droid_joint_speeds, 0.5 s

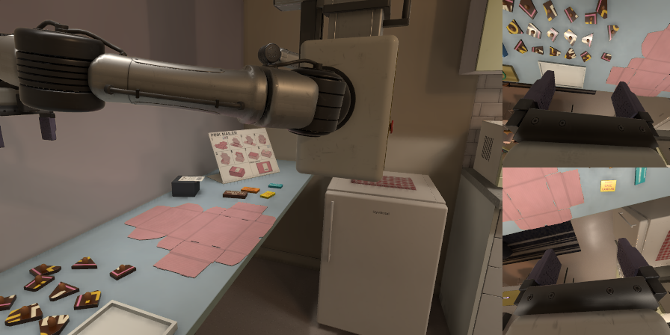R joints 146 76 -124 122 111 -102 44, 366 -394 1319, 0 0 -100, 0 -100 0, 94. L joints 99 46 -90 70 93 -98 24, 626 383 1250, 0 0 -100, 0 -100 0, 94. Torso joints 633. Base. Camera -86 761 1347, 40 -88 -24, -91 -42 0

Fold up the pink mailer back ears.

[0.00, 0.00, 0.00, -0.01, 0.00, 0.00, -0.01, 0.00, 0.00, -0.01, 0.00, -0.01, 0.00, 0.00, 0.00, 0.00, 0.000, 0.040, 0.002, -0.011]
